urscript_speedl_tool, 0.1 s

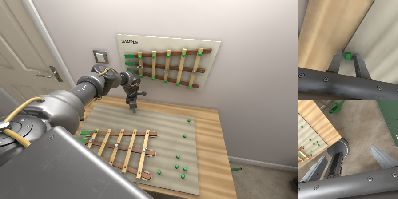R 519 242 65, 0 100 0, 84 0 -54, 110. L -111 755 617, 0 100 0, 13 0 -99, 31. Base. Head 33 47. Camera 781, 0 73 69, 100 0 0

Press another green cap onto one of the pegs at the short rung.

speedl(in_tool([0.000, 0.000, 0.000, 0.00, 0.00, 0.00]), a=5) # right
rq_move(0) # right
speedl(in_tool([0.000, 0.000, 0.000, 0.00, 0.00, 0.00]), a=5) # left
rq_move(255) # left
set_base([0.000, 0.000, 0.00])
set_head([0.00, 0.00])
